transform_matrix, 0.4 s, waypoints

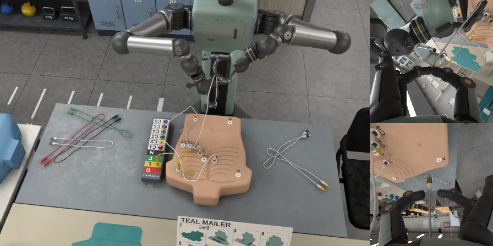R 474 -1 269, 12 52 -85, -98 21 -1, 22, tips 0 -21 129, 23 102 129, 0 19 131, -23 103 129. L 498 -11 468, 29 -82 -48, 59 55 -58, 0, tips 0 9 130, 23 -87 142, 0 -4 132, -23 -78 145. Base. Camera 1559 22 1571, -59 -9 -81, -13 99 -2
right matrix: -0.173 -0.978 0.117 0.474 -0.827 0.209 0.521 -0.001 -0.534 -0.006 -0.845 0.269; gripper: 0.022; thumb: 0.000 -0.021 0.129; index: 0.023 0.102 0.129; middle: 0.000 0.019 0.131; ring: -0.023 0.103 0.129
left matrix: -0.749 0.594 0.293 0.498 0.117 0.554 -0.824 -0.011 -0.652 -0.583 -0.485 0.468; gripper: 0.000; thumb: 0.000 0.009 0.130; index: 0.023 -0.087 0.142; middle: 0.000 -0.004 0.132; ring: -0.023 -0.078 0.145
base: 0.000 0.000 0.000

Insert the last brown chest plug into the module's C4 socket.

right matrix: -0.173 -0.978 0.118 0.475 -0.826 0.209 0.523 0.001 -0.536 -0.007 -0.844 0.269; gripper: 0.011; thumb: 0.000 -0.016 0.129; middle: 0.000 0.012 0.131
left matrix: -0.749 0.595 0.293 0.498 0.118 0.554 -0.824 -0.011 -0.652 -0.583 -0.485 0.468; thumb: 0.000 0.001 0.125; index: 0.023 -0.089 0.140; middle: 0.000 0.007 0.124; ring: -0.023 -0.077 0.145
